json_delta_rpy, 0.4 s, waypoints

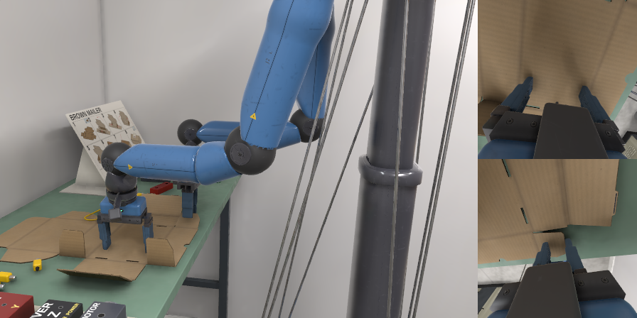R 377 -139 32, 0 7 -100, 0 -100 -7, 32. L 475 68 17, 1 -16 -99, -100 -4 0, 94. Base. Camera 73 984 478, 14 -96 -24, -99 -15 3

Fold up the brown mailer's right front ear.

{"right": {"position": {"x": 2.7, "y": 32.6, "z": 34.4}, "rotation": {"roll": 0.7, "pitch": -1.9, "yaw": 0.0}, "grip": 0.31}, "left": {"position": {"x": -0.4, "y": -0.5, "z": -13.8}, "rotation": {"roll": -0.8, "pitch": -0.1, "yaw": -0.1}}}
